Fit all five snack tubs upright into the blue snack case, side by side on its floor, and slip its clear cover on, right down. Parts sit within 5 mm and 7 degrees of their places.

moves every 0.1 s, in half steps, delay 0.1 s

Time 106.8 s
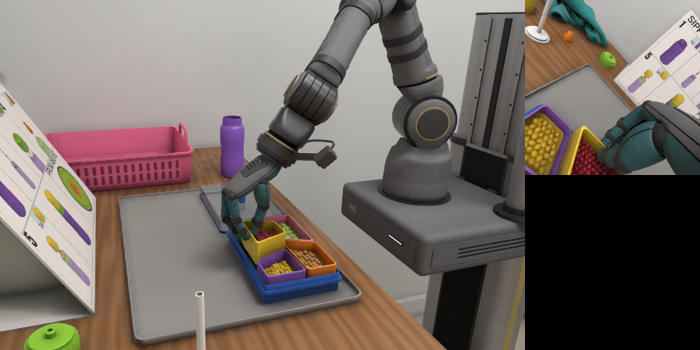C519 R497574400505600503405506469000t513532604i517543605m503545605e556483464

R498514502
R500516502
R498516502
R498514502
R498514502
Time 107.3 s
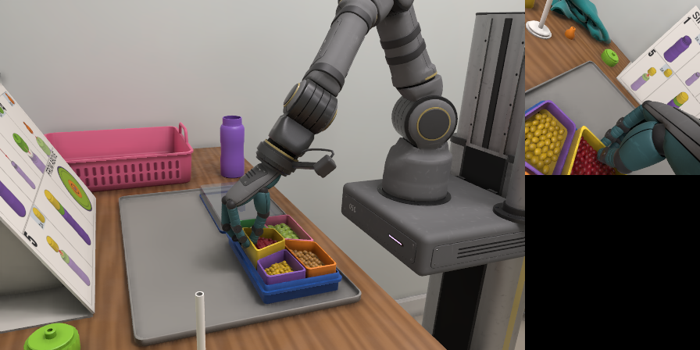C519 R497577400505600503405506469000t513532604i517543605m503545605e554484464

R498514502
R500514500
R498510500
hold
hold
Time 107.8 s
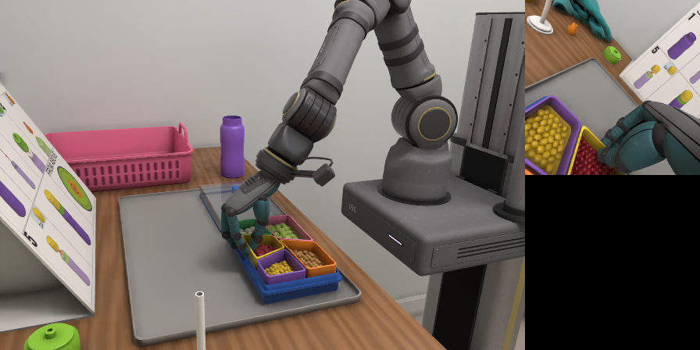C519 R497580400505600503405506469000t513532604i517543605m503545605e553485463

R500500502
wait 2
Rt501506498i500496498
Rt500502500i500499500m500499500
Rt500499500i500501500m500501500
Rt500499500i500502500m500502500
Rt500498500i500502500m500503500
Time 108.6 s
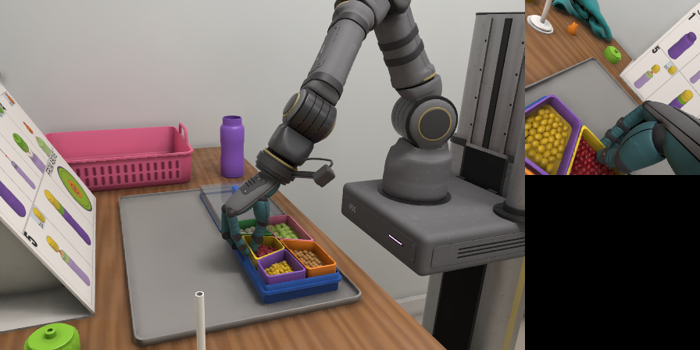C519 R497580400505600503405506469001t513531605i518544605m503545605e553485463

Rt500498500i500503500m500503500
Rt500496499i500504500m500505500
Rt500497500m500506501
Rt500499500i500505500
Rt500499500
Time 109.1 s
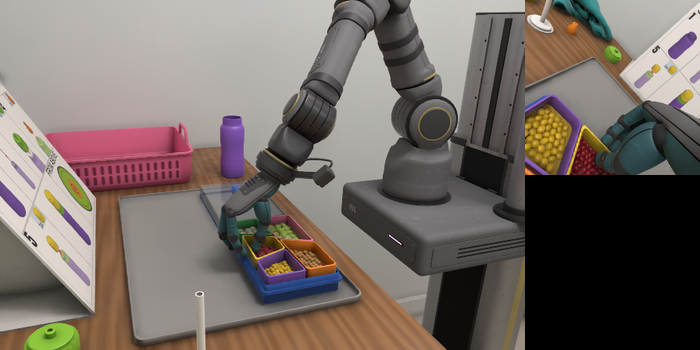C519 R497580400505600503405506469010t513527604i518549605m503550605e553485463

Rt500499500i500504500m500502500
R498494500
R498484500
R500472502e510494512
R499462504t500496500i500504500m500504500
